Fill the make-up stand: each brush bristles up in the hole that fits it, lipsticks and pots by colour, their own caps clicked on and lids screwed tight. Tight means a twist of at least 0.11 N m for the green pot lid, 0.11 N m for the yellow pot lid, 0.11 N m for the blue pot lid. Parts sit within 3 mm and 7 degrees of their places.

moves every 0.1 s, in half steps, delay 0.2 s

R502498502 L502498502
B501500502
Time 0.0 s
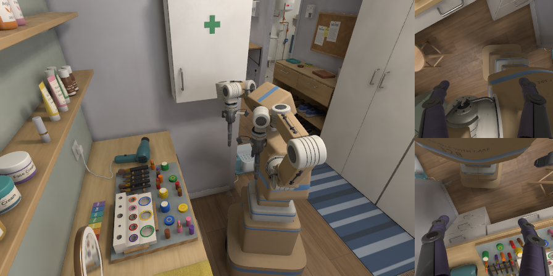C533 R525652487500600500494500400126t500426646i500574647e549610539 L550660441500600500506500600126t500575646i500426647e575604389

B502501508
B505502516
R502498502 B507504525
B510505534
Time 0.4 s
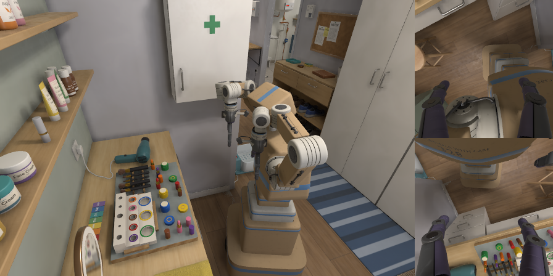C533 R525652486500600500496500400126t500426646i500574647e548610539 L550660440500600500504500600126t500575646i500426647e576604389

B512506542
B514507549
B515509556
B517510563
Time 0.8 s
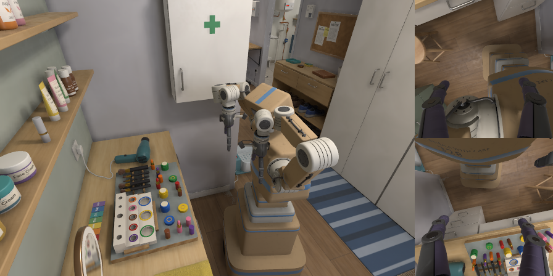C533 R522652478500600500504500400126t500426646i500574647e540610533 L551660435500600500496500600126t500575646i500426647e582604385

B519510568
B521511574
B522512578
B523513581
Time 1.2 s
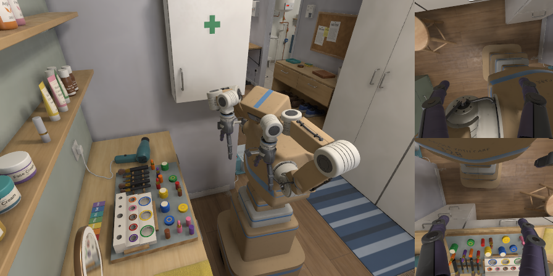C533 R519652460500600500524500403126t500426646i500574647e528610519 L556660423500600500476500597126t500575646i500426647e594604381

B523514584
B523514585
B524514587
B524513587
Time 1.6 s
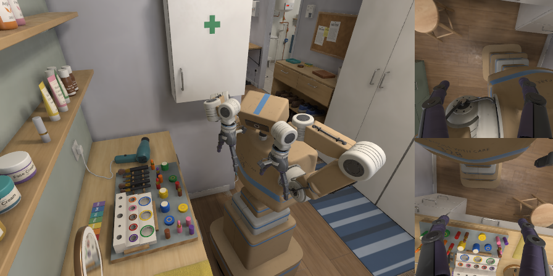C533 R520652437500600500546500411126t500426646i500574647e515610497 L565660410500600500454500589126t500575646i500426647e611604379

B524513587
B523513584
B523513581
B523513580
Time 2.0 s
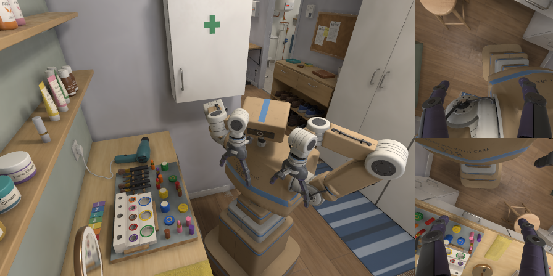C533 R527652415500600500567500426126t500426646i500574647e507610472 L577660400500600500433500574126t500575646i500426647e630604381

B521512574
B520511571
B518510565
B516509558
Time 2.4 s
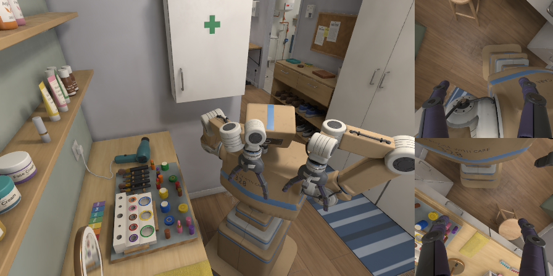C533 R537652396500600500582500442126t500426646i500574647e505610447 L590660393500600500418500557126t500575646i500426647e646604386

B514508552
B512506544
B510505536
B508504528
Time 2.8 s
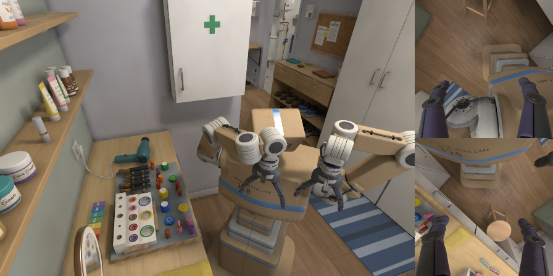C533 R547652386500600500589500455126t500426646i500574647e508610429 L599660391500600500411500545126t500575646i500426647e657604393

B506503519
B503502511
hold
hold
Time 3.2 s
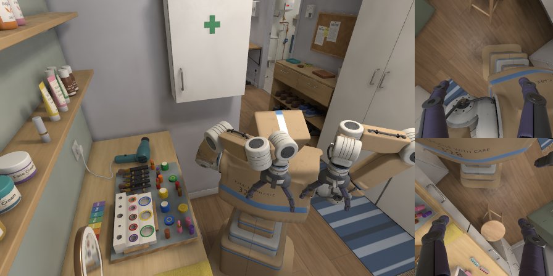C533 R553652380500600500593500463126t500426646i500574647e510610420 L605660390500600500407500537126t500575646i500426647e662604397

hold
hold
hold
hold
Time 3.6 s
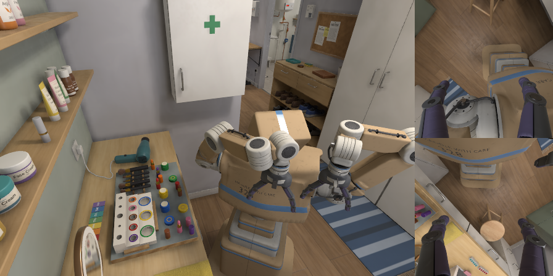C533 R553652381500600500593500464126t500426646i500574647e511610419 L605660390500600500407500536126t500575646i500426647e662604398

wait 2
R499492504 L498492502
R499484504e502490500 L499484504e503486518
R499478504e502480500 L499478504e506476523
R499472504e504474499 L499472504e506468521
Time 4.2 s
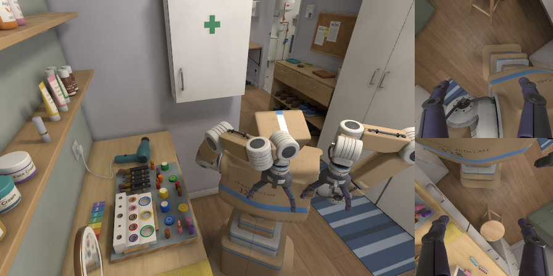C533 R553651381500600500593500464126t500426646i500574647e511610419 L605660390500600500407500536126t500575646i500426647e662604398

R498466502e504470499 L500466502e503464518
R498458502e503462504 L498458502e503456520
R499452504498500500500e505456507 L499452504e502452522
R501444508e506454509 L499448504e498450525
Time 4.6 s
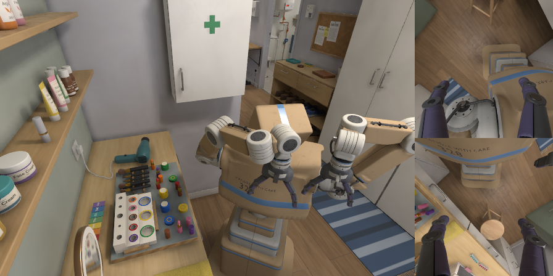C533 R553645381500600500593500464126t500426646i500574647e511605420 L605654390500600500407500536126t500575646i500426647e663598403

R502434512496500501500e506452509 L498442502e494448527
R502436512496500501500e506452509 L498444502e494450515
R502442510496500501500e506452509 L498448502e496452501
R501448508496500503500e506452509 L500454502e499454494
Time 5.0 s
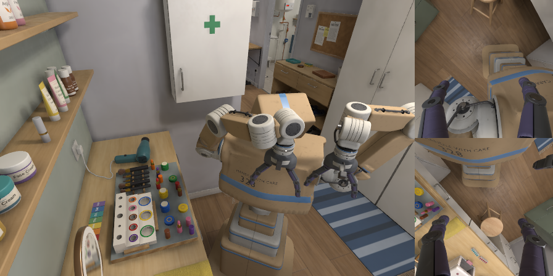C533 R554635382500600499593500464126t500426646i500574647e512595422 L605644390500600500407500536126t500575646i500426647e662587409

R502446510e506454509 L498452502e496454490
R502448510496500501500e503454508 L499454504e499454496
R500448510e503454508 L498454502e500454498
R500448510498500500500e503454508 L498454502e497454494
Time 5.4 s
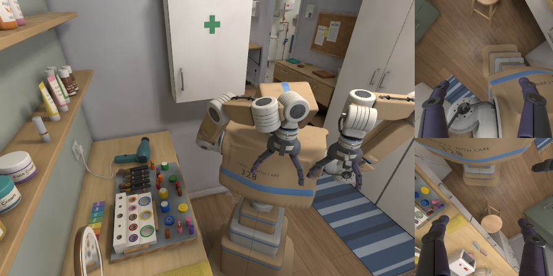C533 R554623383498600497593500464126t500426646i500574647e513585424 L605635390500600500407500536126t500575646i500426647e662577408

R500446510498500500500e505454507 L498450502e496454490
R501448508496500501500e505454507 L498454502e499454496
R501448508e505454505 L498452502e497454496
R502446510e505454505 L499450504e497452492
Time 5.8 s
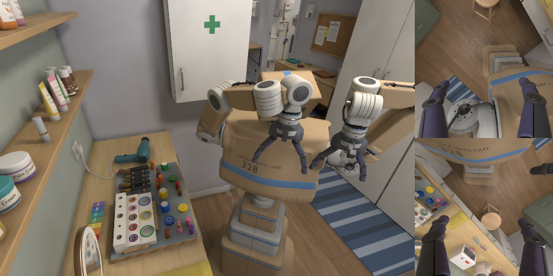C533 R555612384498600495593500464126t500426646i500574647e513574426 L605624390500600500407499536126t500575646i500426647e661568408

R499450508498500502500e503454506 L499454504e497456494
R499450506e505454505 L498456502e500456498
R501448508498500500500e503454506 L498452502e497454494
R501450508498500500500e503454504 L498452502e497454496
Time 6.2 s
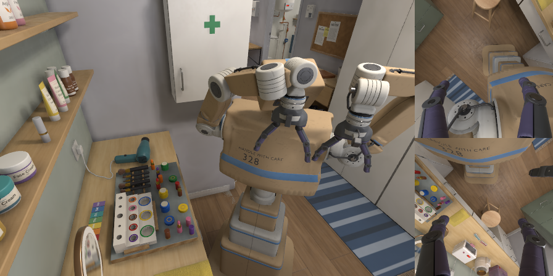C533 R555601385497600493593500464126t500426646i500574647e514564428 L605615390500600500407500536126t500575646i500426647e661558407

R499448508e503454504 L498450502e497454494
R499450508498500500500e503456504 L499454504e500456498
R499452506e503458504 L499456504e500458500
R499450506498500500500e502456502 L498454502e497456494
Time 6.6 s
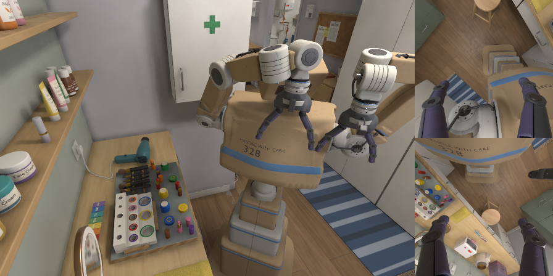C533 R555591386497600492593500464126t500426646i500574647e515554429 L605605390500600500407500536126t500575646i500426647e661548406

R499452506e502456502 L498454502e497456496
R499452506498500500500e502456502 L498452502e497456492
R499450506e502456502 L499450504e497454492
R499452506e502456502 L499454504e500456500
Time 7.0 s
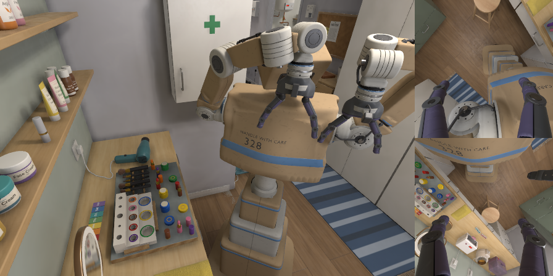C533 R556581387496600491593500463126t500426646i500574647e515545430 L605596390500600500407500536126t500575646i500426647e660539406

R499454506e502458502 L499458504e500458502
R499452506e502458502 L499456504e497458496
R499452506498500500500e502458500 L496454503e497458492
R499454504e502458500 L496454503e500456498
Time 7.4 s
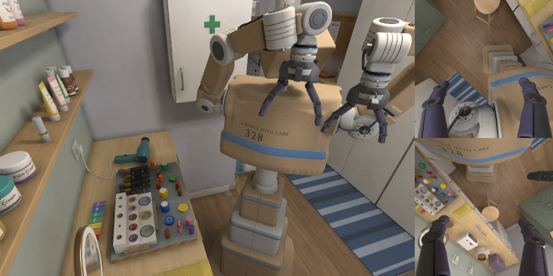C533 R556572387496600491593500463126t500426646i500574647e515536431 L605587390500600500407500536126t500575646i500426647e660530405

R499454504e502456500 L498454502e500456498
R499454506e502456502 L499454504e500456498
R499454506e502458502 L499456504e500458500
R499454504e502458500 L499454504e500458498
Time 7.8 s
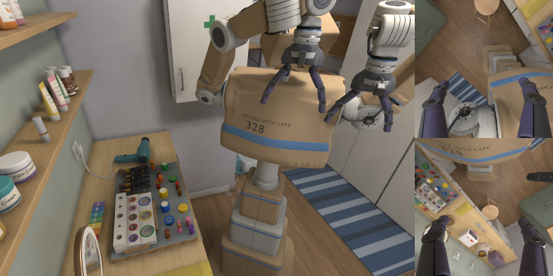C533 R556562388496599490593500463126t500426646i500574647e515527431 L605578390500600500407500536126t500575646i500426647e660521405

R499456504e502458500 L498456502e500458500
R499454504e502458498 L498454502e500456500
R499456504e502458500 L499458504e502458498
R499460504498500500500e502458500 L499460504e503460493
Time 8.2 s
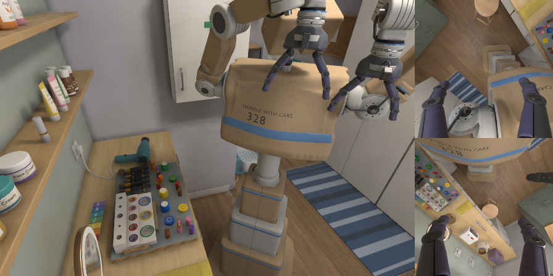C533 R556554388496599490593500463126t500426646i500574647e515517432 L605569390500600500407500536126t500575646i500426647e660512405

R499468506e502458502 L499468504e506464487
R499474504e502468500 L498474502e505472491
R499480504e500482498 L498482502e501482496
Re500494498 L499488504e498492500
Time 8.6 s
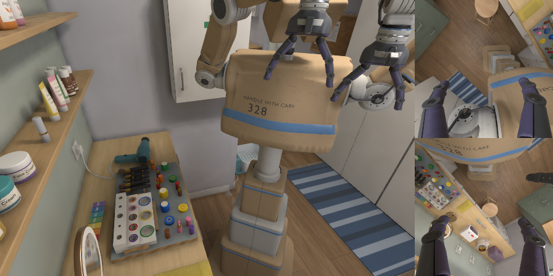C533 R556547388496599489593500463126t500426646i500574647e516508432 L605563390500600500407500536126t500575646i500426647e661504403

hold
R497496505
hold
hold
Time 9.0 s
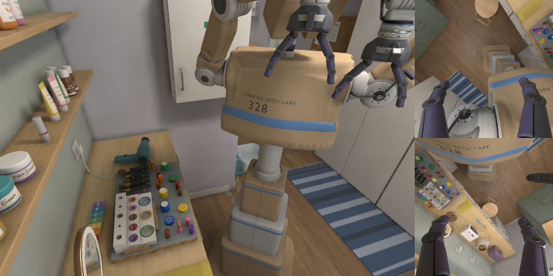C533 R556545388496599489593500463126t500426646i500574647e516506432 L605561390500600500407500536126t500575646i500426647e661501403

hold
R498506500509512494500t500510500i500490500
R499514496520526487500t500512500i500488500
R498522490531540481500t500511500i500489500 L496498503
R496528488539550479500t500508499i500490499
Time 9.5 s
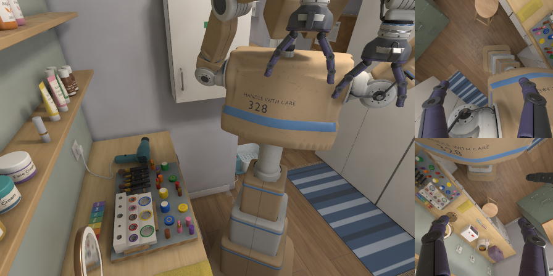C533 R556545388497600492592500461126t500428646i500571647e515506431 L605560390500600500407500536126t500575646i500426647e661501403

R496530488547558478500t500506500i500489500e459536450
R494530489551560479500t500505500i500489500e456536455
R492528491552560483500t500506500i500488500
R492528491553560487500t500507500i500489500
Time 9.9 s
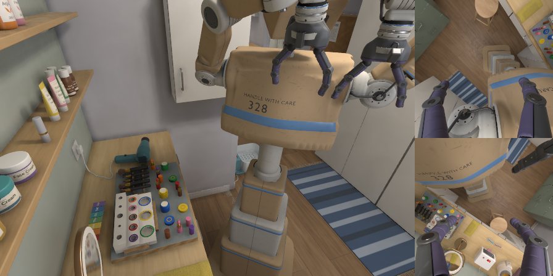C533 R556550386510599514577501436100t500441646i500558647e508512421 L605561389500600500407500536126t500575646i500426647e661502403

R490530491557560491500t500508500i500489500
R489532492560558492500t500508500i500488500
R487532492560558494500t500508500i500488500
R485534492561556498500t500508500i500488500
